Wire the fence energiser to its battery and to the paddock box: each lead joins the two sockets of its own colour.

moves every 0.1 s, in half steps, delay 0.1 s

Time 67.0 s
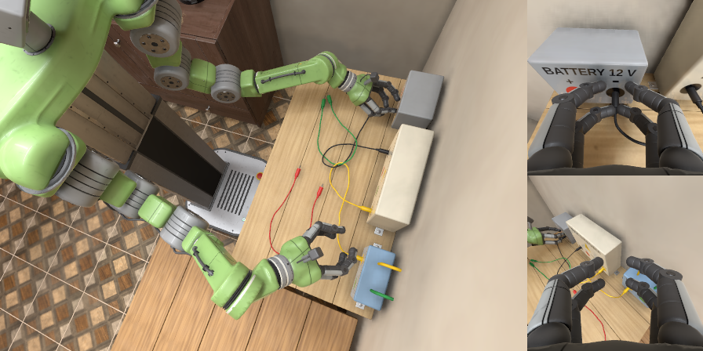C570 R506673262574557534541500409031t518476647i518524646m482524646r482476646e410685274 L554731372580550469464499407026t519521647i518479647m482493639r482510642e427705392

hold
L504502495501500497500
L499502496
L494502499t499501499i500499498
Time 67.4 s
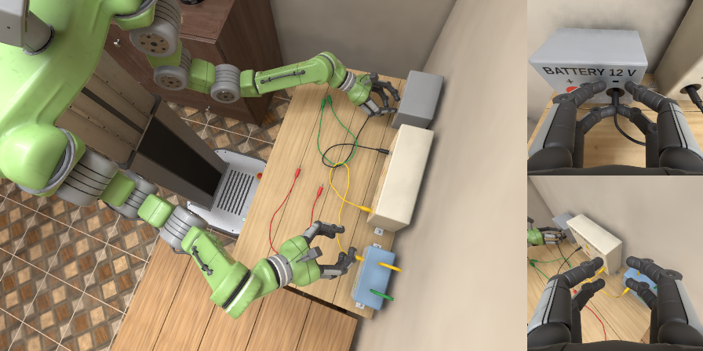C570 R506672262575557534541500409031t518476647i518524646m482524646r482476646e409685274 L554731372581549469464500407025t519520647i518479648m482493639r482510642e427706392

L493502500i500499497
L491502501
Li500500499
Li500500501m500515491r500487493
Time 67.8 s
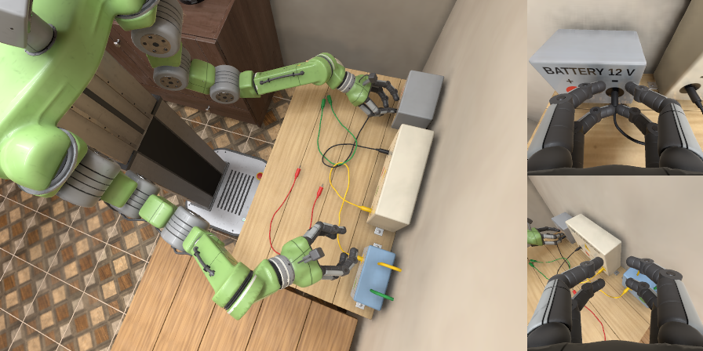C570 R506673262574558534541500409031t518476647i518524646m482524646r482476646e409685274 L553731372581549469464500407027t518521646i518479645m482493640r482507641e425706392

hold
hold
R493510519500496500500 Lm500508496r500493497
R490524538501490497500 L494500502i500500499m500500501r500499500
R485536560502482496500 L488490503t500501500i500499499m500499500r500501500
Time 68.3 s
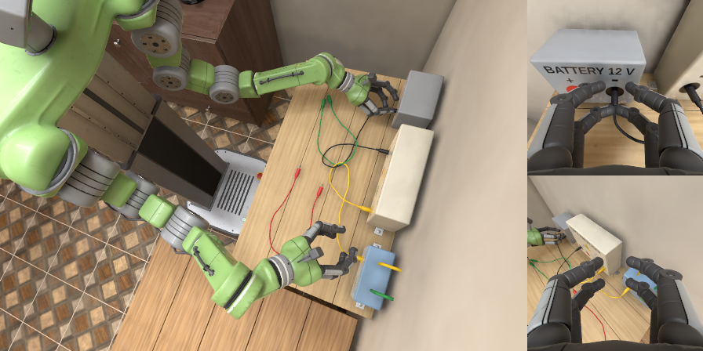C570 R506673262574558534542500409031t518476647i518524646m482524646r482476646e409685275 L553731372582549469464500407027t518521646i518479646m482493640r482507641e425706392

R481544573502478496500 L480476506499500503500t500502500i500498499m500498500r500502500
R480552581502474496500 L469462511502500506500i500498500m500494501r500506501
R480554585502472496500 L460460515504500509500i500499501m500490504r500511504
R480554585505472497500 L458464516504500509500m500488505r500512504
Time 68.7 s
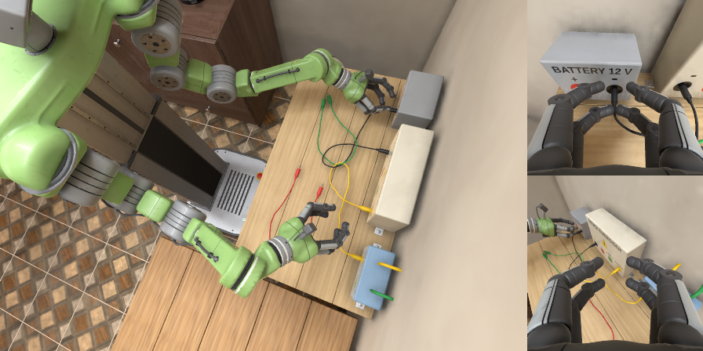C570 R503681276571555544553500415031t518476647i518524646m482524646r482476646e404692281 L550728373581550469464500407029t518523646i518478645m482492640r482508641e422705392

R480554585505472497500 L460474515503500508500m500490505r500510504
R480556585505472497500 L465486512502500506500i500499500m500493502r500507502
R480556588505470497500 L472492509502500506500m500496501
R481556587505470497500 L484496506m500497501r500502501
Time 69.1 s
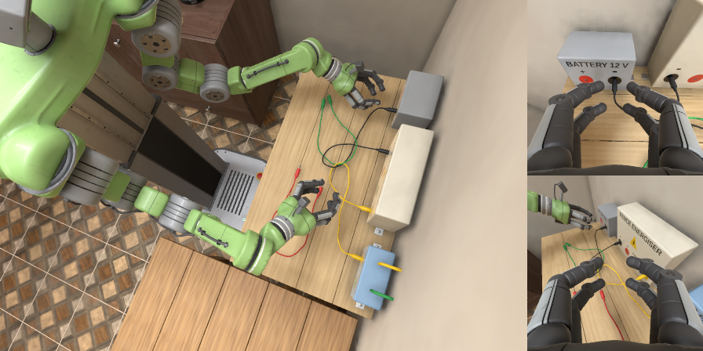C570 R499694297560552561571500429031t518476647i518524646m482524646r482476646e399698287 L541721376577556470464500407031t518523646i518477646m482479646r482521646e417703392

R480556585503472498500
R480554585503472498500 Lr500501501
R479554584505472497500
R482548574505476497500
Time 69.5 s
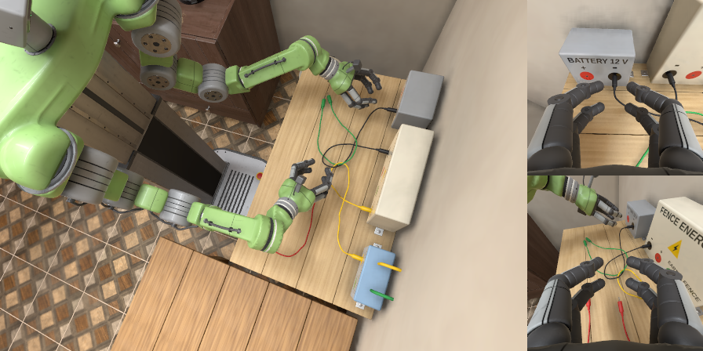C570 R495706316547549573584500446031t518476647i518524646m482524646r482476646e396702291 L539721377576557471464500407032t518523646i518476646m482476647r482523647e416703392

R486540562503480498500
R488528547502486499500
R491520533502490499500
R494510516
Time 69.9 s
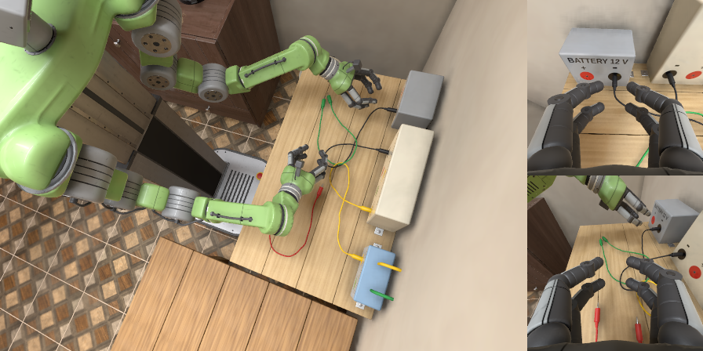C570 R492715330536546581591500459031t518476647i518524646m482524646r482476646e396705294 L539721377576557471464500407032t518523646i518476646m482476647r482524647e416703392

hold
R497500499
hold
B500501502
B501509511
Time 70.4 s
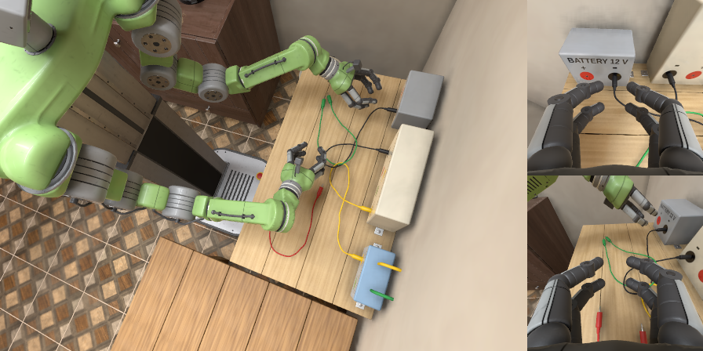C570 R491717332535546582592500461031t518476647i518524646m482524646r482476646e395705295 L539721377576557470464500407032t518523646i518476646m482476647r482524647e416703392

B502523527
B503537542
B503545552
B503546552
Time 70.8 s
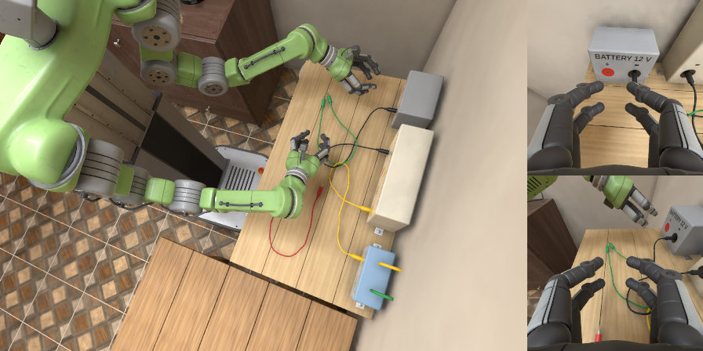C570 R494716342531545584594500466031t518476647i518524646m482524646r482476646e403705304 L540720389578557475469501405032t518523646i518476646m482476647r482524647e417703403

B502539544
B502524527
hold
hold
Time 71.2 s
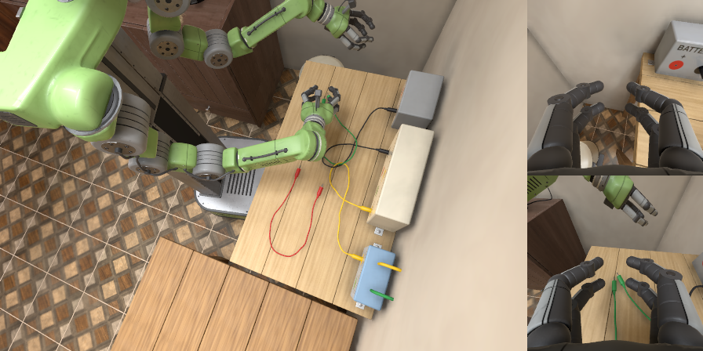C570 R502717380519547586598500479031t518476647i518524646m482524646r482476646e415705324 L541722433580558485482499402032t518523646i518476646m482476647r482524647e416703424

hold
hold
hold
hold
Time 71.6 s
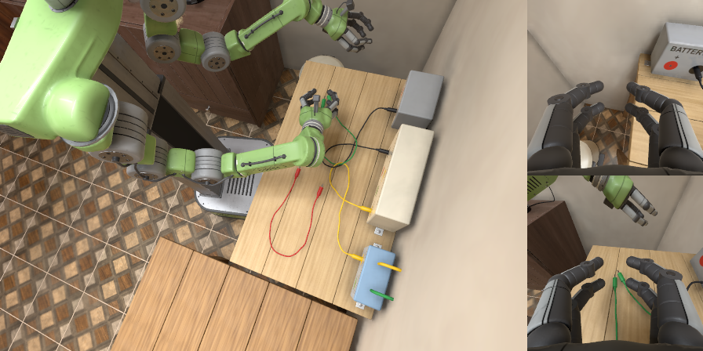C570 R501716377518545587598500479031t518476647i518524646m482524646r482476646e415705323 L540721430581557486483500401032t518523646i518476646m482476647r482524647e416703423

hold
hold
hold
hold
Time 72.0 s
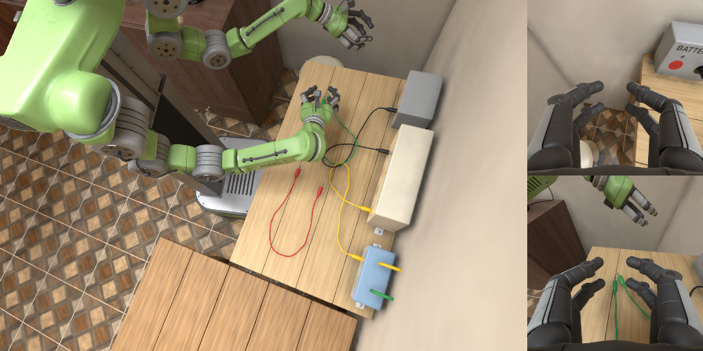C570 R502717380518546587598500480031t518476647i518524646m482524646r482476646e415705324 L540721433581557486483499401032t518523646i518476646m482476647r482524647e416703424

R498516501
R500534507
R499548510498500501500
R498548508
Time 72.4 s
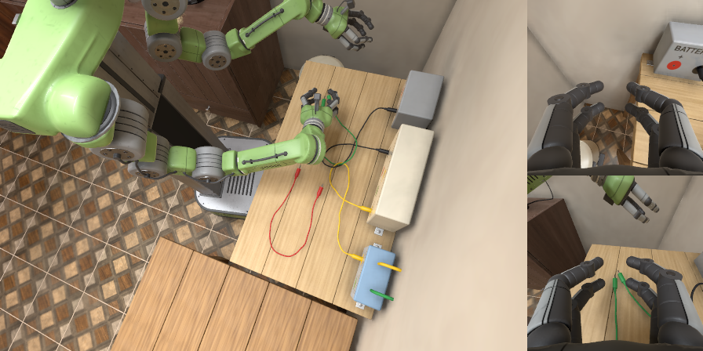C570 R502719379518546587598500480031t518476647i518524646m482524646r482476646e415706324 L540721432581557486483500401032t518523646i518476646m482476647r482524647e417703424

R497542507
R497532502
R498516501
hold
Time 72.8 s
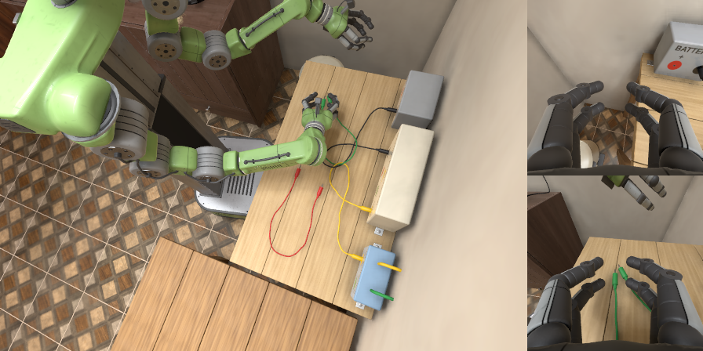C570 R502729381518547587598500480031t518476647i518524646m482524646r482476646e414707324 L540721433581557486483500401032t518523646i518476646m482476647r482524647e416703424

hold
hold
hold
R498508508t500505500i500496500m500496500r500504500
R499520517
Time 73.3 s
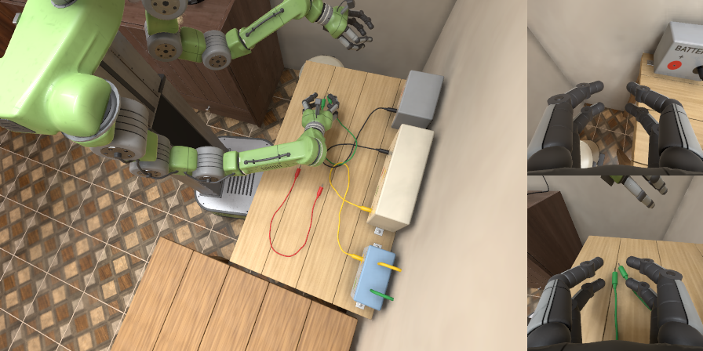C570 R502730381518547587598500480031t518476647i518524646m482524646r482476646e414708324 L540721433581557486483500401032t518523646i518476646m482476647r482524647e416703424

R500530522497500499500t500505500i500496500m500496500r500504500
R501536523497502499500t500504500i500496500m500496500r500504500
R501536516t500501500i500499500m500499500r500501500
R499530510t500507498i500490497m500490497r500510497
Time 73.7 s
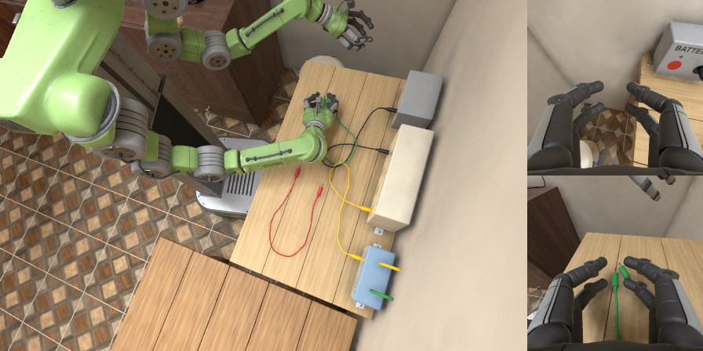C570 R502736386518548586598500479022t518482647i518520646m482520646r482480646e414709325 L540721433581557486483500401032t518523646i518476646m482476647r482524647e417703424

R498522504t500501500i500499500m500499500r500501500
R497512499t500505498i500494498m500494498r500506498
Rt500497501i500502502m500502502r500498502
R499500498
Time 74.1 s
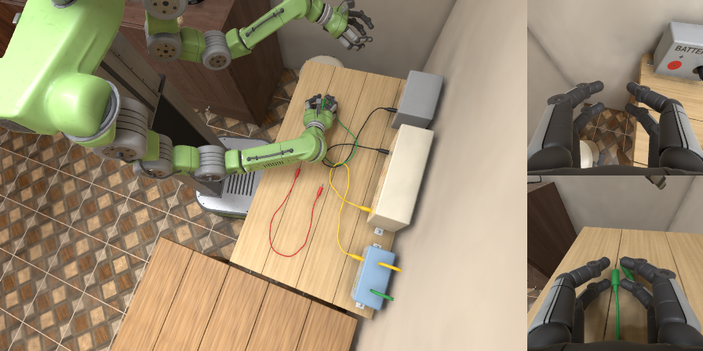C570 R503741387519548586598500479013t518486646i518515645m482515645r482485645e414709326 L540721433581557486483500401032t518523646i518476646m482476647r482524647e416703424

hold
Rr500498501
Rr500498501
Rm500502501r500497501
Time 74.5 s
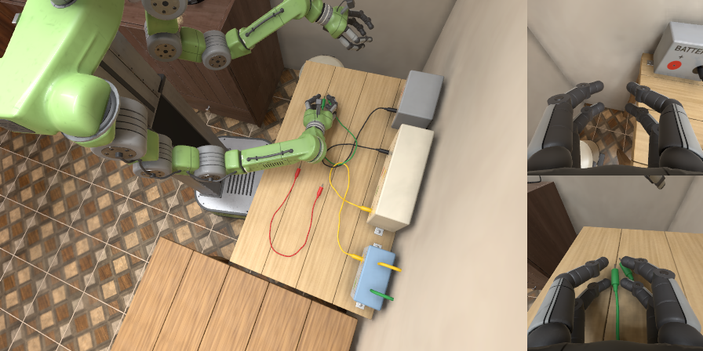C570 R503741387519548586598500479017t518484647i518517647m482515646r482485646e414709326 L540721432581557486483500401032t518523646i518476646m482476647r482524647e417703424

hold
hold
Rt500495500i500505500m500482492r500518492
hold
Rm500485493r500516493
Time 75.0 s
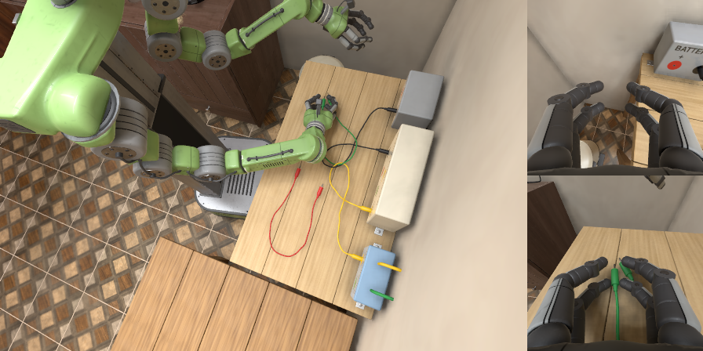C570 R503741387519548586598500479019t518483647i518517647m482514646r482486646e414709326 L540721432581557486483500401032t518523646i518476646m482476647r482524647e417703424

Rm499487494r499513494
Rm499487495r499513495
Rm499487495r499513495
Rm499487495r499513495
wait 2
R498484494500502500500
R500468486500506500500
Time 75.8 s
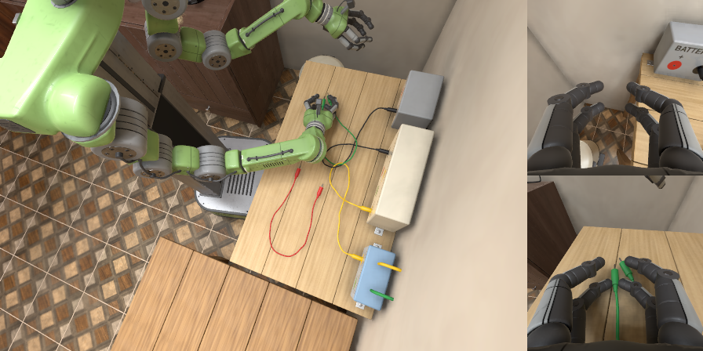C570 R503741387519548586598500479027t518479647i518521647m482512645r482488645e414709326 L540721433581557486483500401032t518523646i518476646m482476647r482524647e417703424

R504454471502518499500
R506452455502532499500
R508458440500546500500
R510470428500556500500
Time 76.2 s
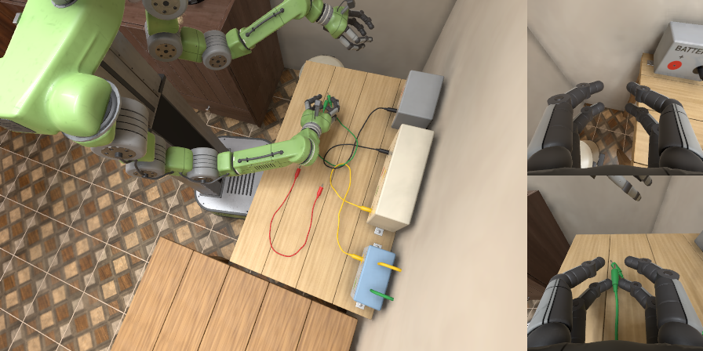C570 R505732379533547581593500462027t518479647i518521647m482512645r482488645e409709325 L540721433581557486483500401032t518523646i518476646m482476647r482524647e416703424

R512484420502560499500
R514494416502560499500
R515500418499560498500
R515502418499560498500
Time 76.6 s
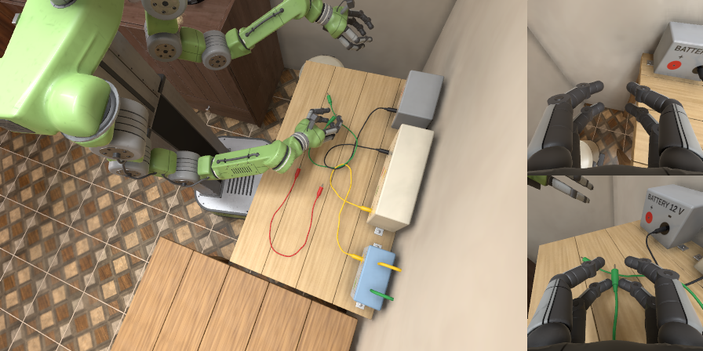C570 R508729364560547564573501431027t518478647i518522647m482512645r482488645e393710324 L540721433581557486483500401032t518523646i518476646m482476647r482524647e417703424

R515502418499560498500
R515502418500562500500
R515500418500562500500
R513500419499560498500
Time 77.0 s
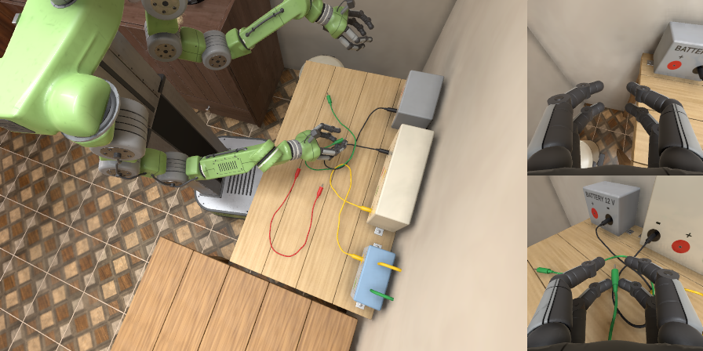C570 R512730344583548528531501405027t518478647i518522647m482512645r482488645e384710323 L540721432581557486483500401032t518523646i518476646m482476647r482524647e417703424

R516502420499560498500
R519502420499562498500
R521500421499560498500
R523502422497556499500
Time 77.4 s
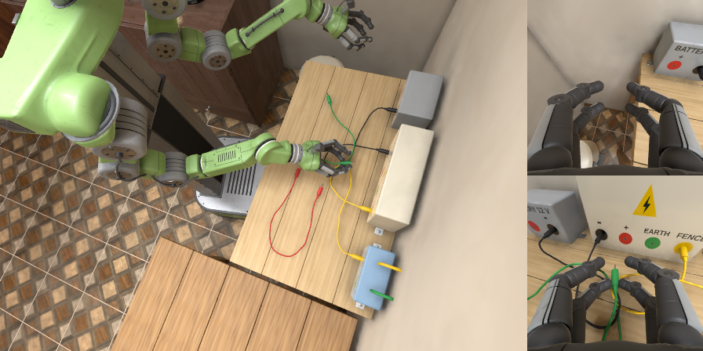C570 R516730326588547491489500401027t518478647i518522647m482512645r482488645e384709323 L540721432581557486483500401032t518523646i518476646m482476647r482524647e417703424

R528502433498544501500
R530504448500528500500
R530506466500514500500
R524504479
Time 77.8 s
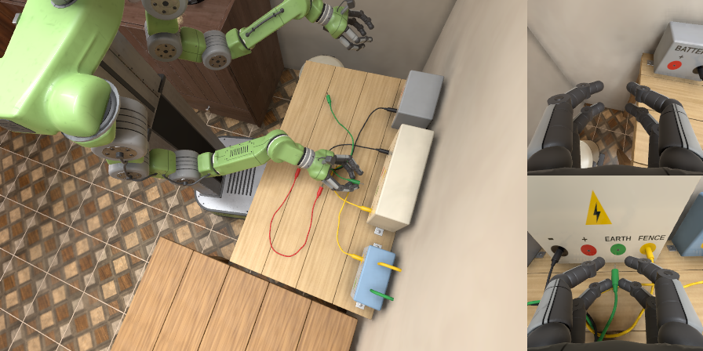C570 R521731313582547469464500407027t518478647i518522647m482511645r482488645e393710324 L540721432581557486483500401032t518523646i518476646m482476647r482524647e417703424

R513500491
hold
hold
R497500499
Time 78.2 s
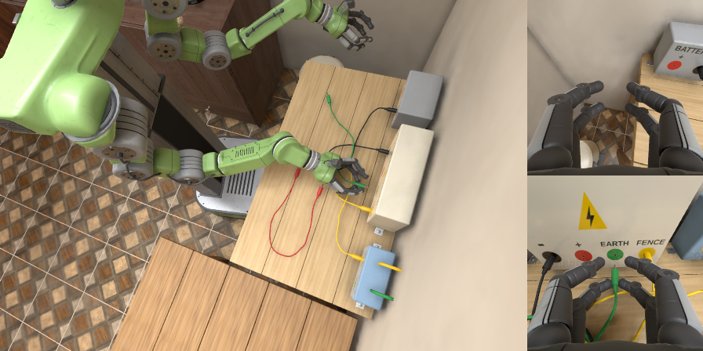C570 R525731310582547467462500407027t518478647i518522647m482511645r482488645e397710324 L540721432581557486483500401032t518523646i518476646m482476647r482524647e417703424

hold
hold
hold
R500498500
R505498497
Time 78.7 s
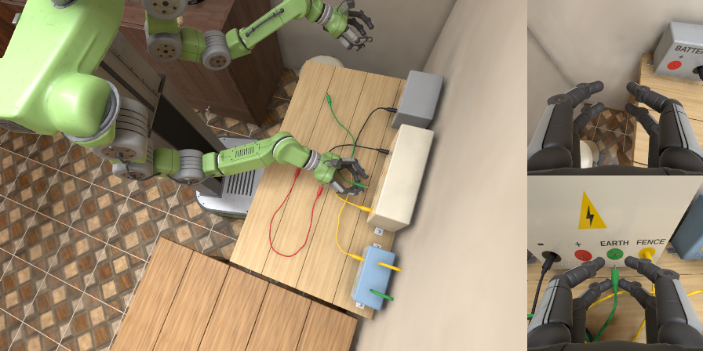C570 R525731310582547467462500407027t518478647i518522647m482511645r482488645e397710324 L540721432581557486483500401032t518523646i518476646m482476647r482524647e417703424

R508498494
R508498494499500498500
R507498496
R508500494
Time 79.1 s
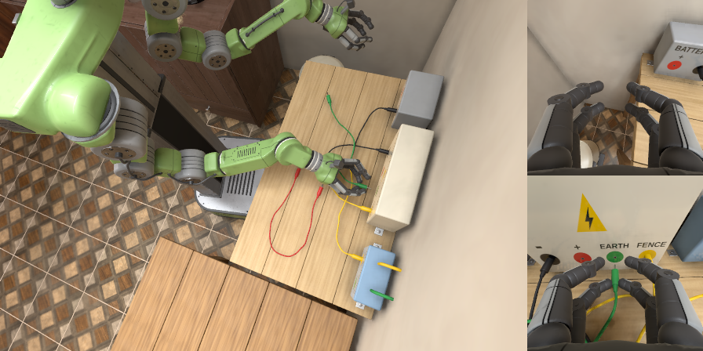C570 R526731310582547467462500407027t518478647i518522647m482511645r482488645e399710324 L540721432581557486483500401032t518523646i518476646m482476647r482524647e417703424

R508498494
R508498494
R508498494
R508498494
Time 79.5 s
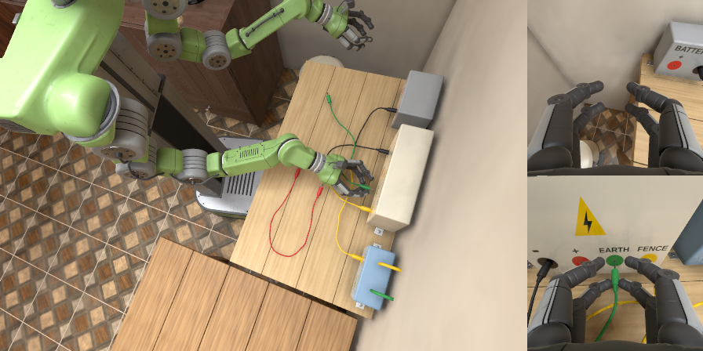C570 R529731309582546466462500407027t518478647i518522647m482511645r482488645e401710324 L540721432581557486483500401032t518523646i518476646m482476647r482524647e417703424

R508498497
R508498497
R507498496
R507498496
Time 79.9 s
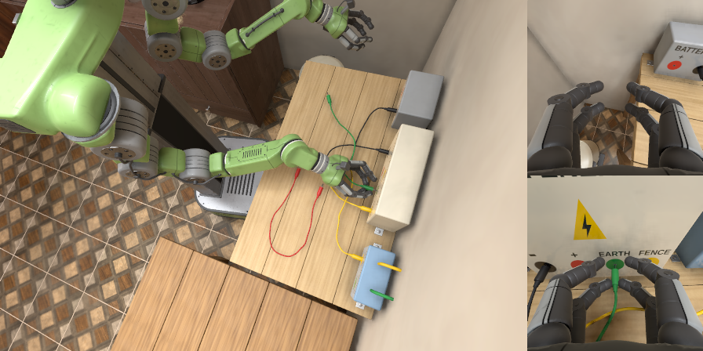C570 R530731308582546466462500407027t518478647i518522647m482511645r482488645e403709324 L540721432581557486483500401032t518523646i518476646m482476647r482524647e417703424

R509498496
R511496495
R511496495
hold
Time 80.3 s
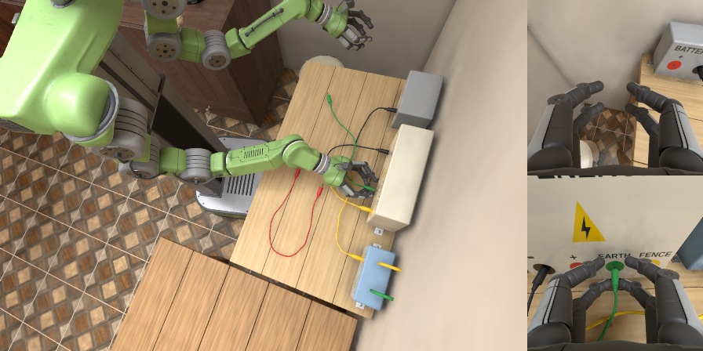C570 R532731307582547466462500407027t518478647i518522647m482511645r482488645e404709324 L540721433581557486483500401032t518523646i518476646m482476647r482524647e417703424

R505498497
hold
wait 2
R502498499m500493498r500507498
R500498500m500499500r500501500
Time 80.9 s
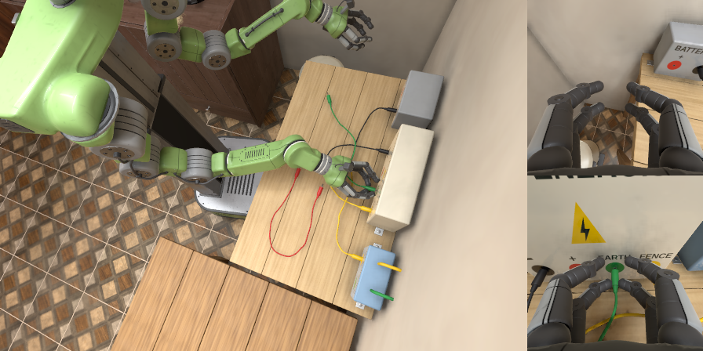C570 R532731307582547466462500407027t518478647i518522647m482511645r482488645e405709324 L540721433581557486483500401032t518523646i518476646m482476647r482524647e417703424

R497498499t500499500i500501500m500501500r500499500
R494498502t500498500i500502500m500501500r500498500
R489500505501498502500t500497500i500503500m500502500r500498500
R486502507501496504500t500496500i500504500m500503500r500498500
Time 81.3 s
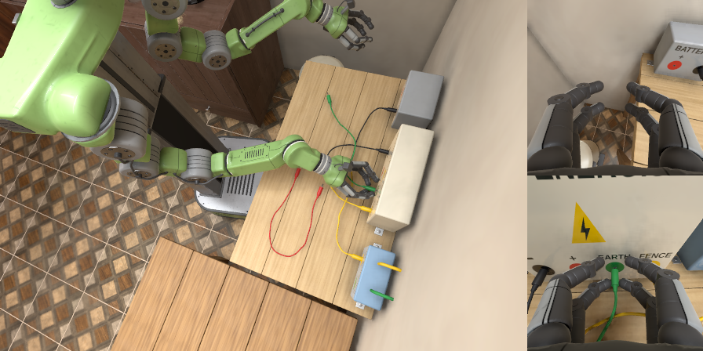C570 R532731307582547466462500407029t518478647i518522647m482513645r482486645e404709324 L540721432581557486483500401032t518523646i518476646m482476647r482524647e417703424

R488502503t500499500i500502500
Rt500501500m500506500r500494500
Ri500499500m500507501r500493501
Rt500501500m500507501r500493501
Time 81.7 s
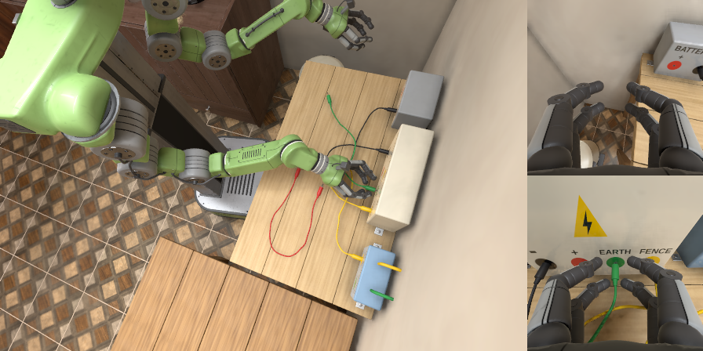C570 R530732308581548468464499407034t518475647i518525647m482516645r482484645e402709324 L540721432581557486483500401032t518523646i518476646m482476647r482524647e417703424

hold
R498498501
Rm500502500
Rr500499500
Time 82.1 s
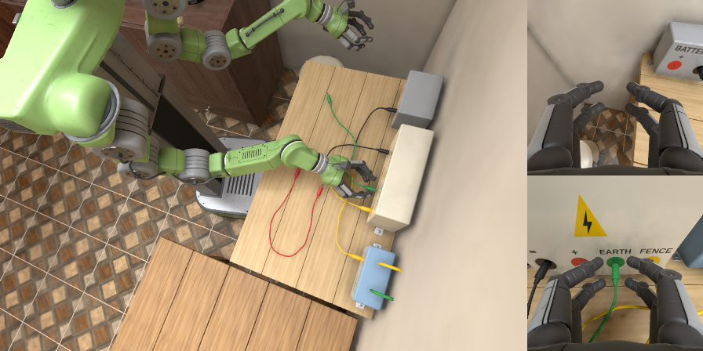C570 R530732308581548468464499407032t518476647i518524647m482523646r482477646e402709324 L540721432581557486483500401032t518523646i518476646m482476647r482524647e417703424

Rt500502500i500497500m500490500r500510500
Rm500482494r500518494
Rt500502500m500482493r500518493
Rm500482492r500518492
Rm500483491r500517491
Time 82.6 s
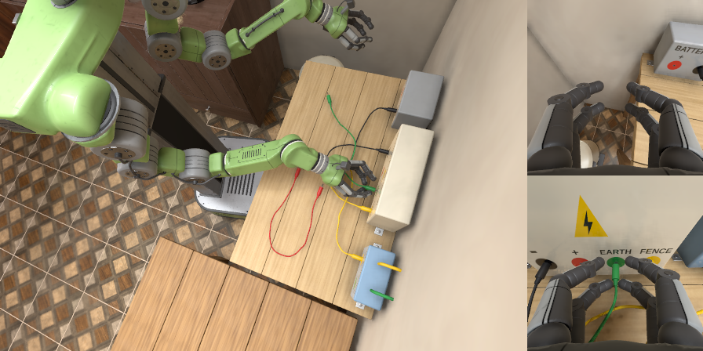C570 R530732308581548468464499407028t518478647i518522647m482510643r482490643e402709324 L540721432581557486483500401032t518523646i518476646m482476647r482524647e417703424

Rm500483491r500517491
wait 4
R499498498
R503498498
R508496494
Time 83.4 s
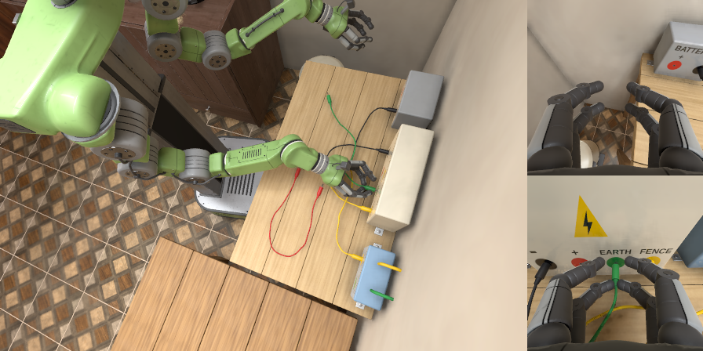C570 R530732308581548468464499407027t518479647i518521647m482509642r482491642e402709324 L540721432581557486483500401032t518523646i518476646m482476647r482524647e417703424

R513494494
R514494493
R516496492
R518496491
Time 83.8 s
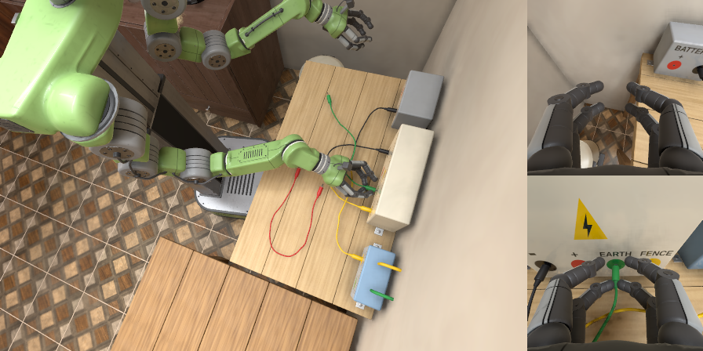C570 R531731308581549468464499407027t518479647i518521647m482510642r482491642e404709324 L540721433581557486483500401032t518523646i518476646m482476647r482524647e417703424

R519494489
R522494490
R525494488
R528494488
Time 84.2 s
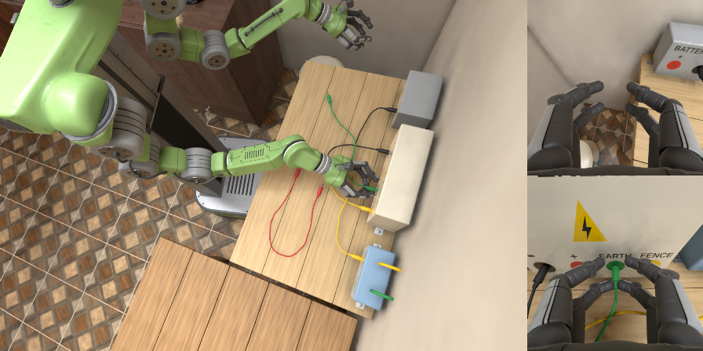C570 R532731307581550468464499407027t518479647i518521647m482510642r482491641e406708324 L539721433581557486483500401032t518523646i518476646m482476647r482524647e417703424

R527490489
R532490486
R536488486
R505504497500500500500
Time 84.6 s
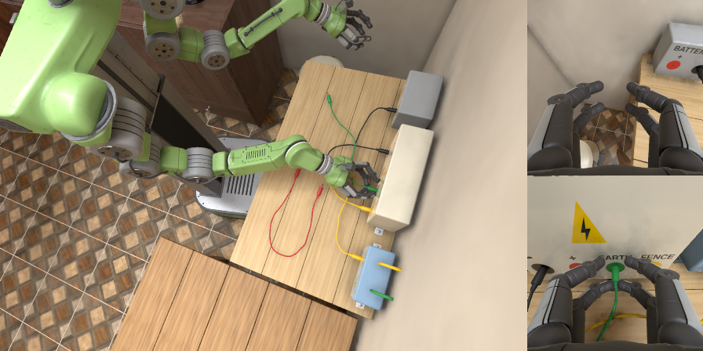C570 R533732307580550468464499407026t518479646i518521646m482510641r482491641e407708324 L539720433581557486483500401032t518523646i518476646m482476647r482524647e417703424

hold
hold
hold
hold
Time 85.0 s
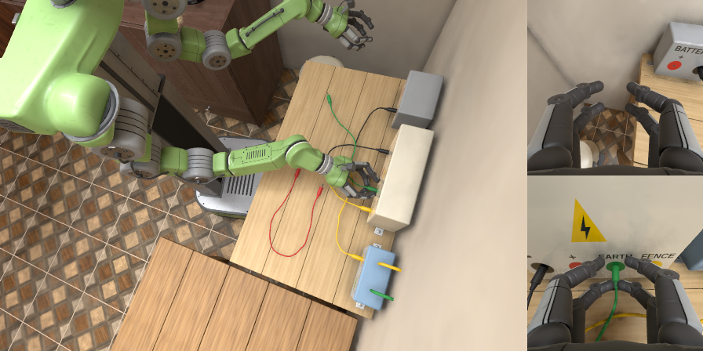C570 R533732307580551468464499407027t518479647i518521647m482510642r482491641e406708324 L540721432581557486483500401032t518523646i518476646m482476647r482524647e417703424

hold
R503502498
R499502498
R494502502
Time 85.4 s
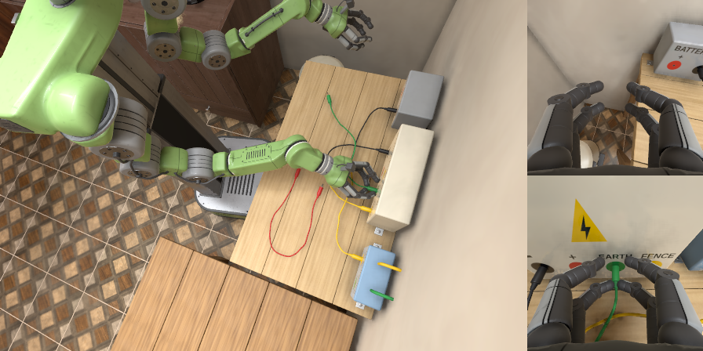C570 R532732307580551468464499407027t518479647i518521647m482510642r482491642e406708324 L540721433581557486483500401032t518523646i518476646m482476647r482524647e417703424

R491502501
R491502501
hold
hold
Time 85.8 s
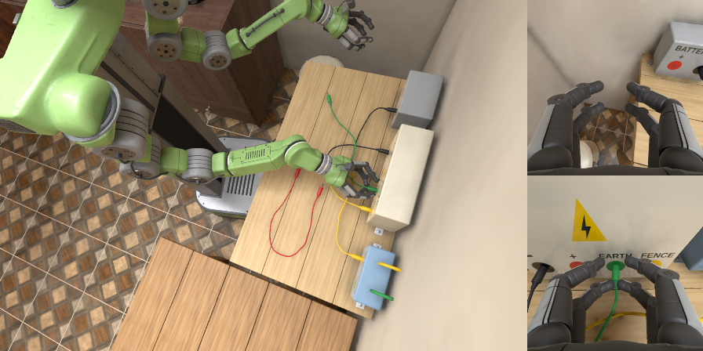C570 R532732307581550468464499407027t518479647i518521647m482510642r482491642e405709324 L540721432581557486483500401032t518523646i518476646m482476647r482524647e417703424

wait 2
Rt500498500i500502500m500517505r500482505
R489500502m500520505r500479505
R481486508t500498500m500523506r500476506
R478466517500496500500m500509502r500491502
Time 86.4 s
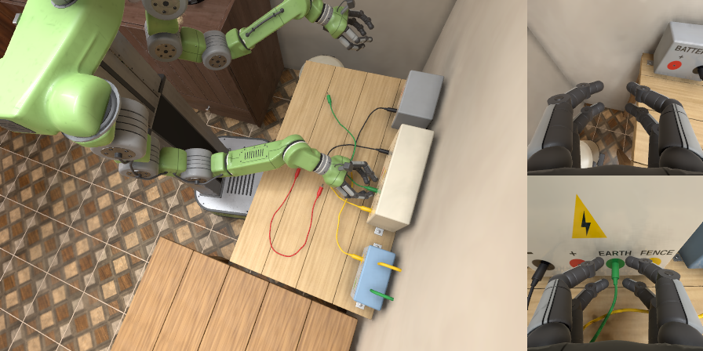C570 R531732308580550468464499407030t518477647i518523647m482523647r482477646e404709324 L540721432581557486483500401032t518523646i518476646m482476647r482524647e416703424

R471464536500480500500m500499500r500501500
R466472554500464500500m500494499r500505499
R470482563500452500500r500504499
R477492566502444499500
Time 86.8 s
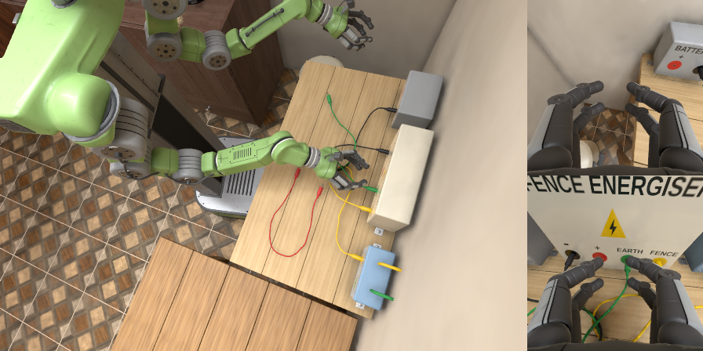C570 R525725317585550483481498402031t518476647i518523647m482526647r482474647e397708324 L540721433581557486483500401032t518523646i518476646m482476647r482524647e416703424

R481502565502438499500
R486504565502438499500r500501500
R486504565502438499500
R486504565502438499500
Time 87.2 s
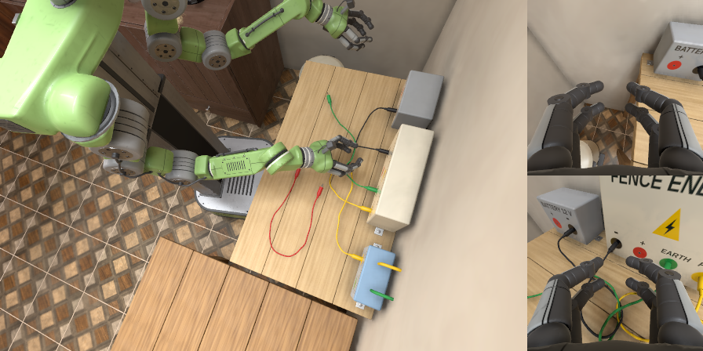C570 R522726332584550520523499403031t518476647i518523647m482524647r482476647e393708323 L540721432581557486483500401032t518523646i518476646m482476647r482524647e417703424

R484504566502438499500
R485504568502438499500
R484504566502438499500
R487504567502438499500
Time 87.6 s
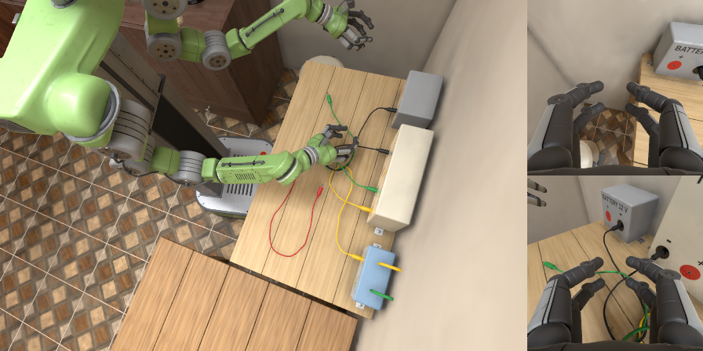C570 R518727348568550554562499422031t518476647i518523647m482524647r482476647e398708323 L540721432581557486483500401032t518523646i518476646m482476647r482524647e417703424

R487504567502438499500
R487504567503438501500
R487506567503438501500
R487504567501438502500
